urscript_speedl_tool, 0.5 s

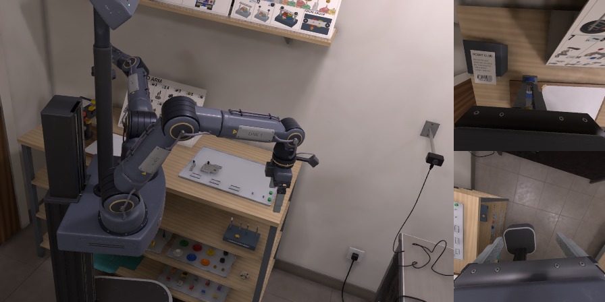R 247 776 1032, 0 100 0, 1 0 -100, 110. L -503 940 1977, -1 100 1, 93 1 -37, 11. Base. Camera 1136, 7 52 85, 99 -13 0

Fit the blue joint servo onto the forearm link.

speedl(in_tool([0.000, 0.000, 0.000, 0.00, 0.00, 0.00]), a=5) # right
rq_move(0) # right
speedl(in_tool([-0.001, -0.002, -0.012, 0.00, -0.01, 0.00]), a=5) # left
rq_move(195) # left
set_base([0.000, 0.000, 0.000])
